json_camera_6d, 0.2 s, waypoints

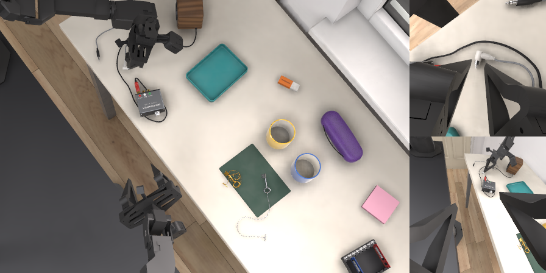R -148 94 1413, -25 -67 70, 82 -54 -22, 66. L -205 -206 1673, -32 51 80, 1 -84 55, 21. Camera 2449, 6 -26 -96
{"right": {"position": [-0.148, 0.094, 1.413], "rotation": [-0.522, -0.518, -0.678, 0.816, -0.536, -0.218], "gripper": 0.066}, "left": {"position": [-0.205, -0.206, 1.673], "rotation": [-0.948, -0.179, -0.264, 0.006, -0.838, 0.545], "gripper": 0.021}}

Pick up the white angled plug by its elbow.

{"right": {"position": [-0.148, 0.094, 1.413], "rotation": [-0.522, -0.518, -0.678, 0.815, -0.536, -0.218], "gripper": 0.066}, "left": {"position": [-0.208, -0.200, 1.680], "rotation": [-0.949, -0.179, -0.261, 0.012, -0.845, 0.534], "gripper": 0.021}}
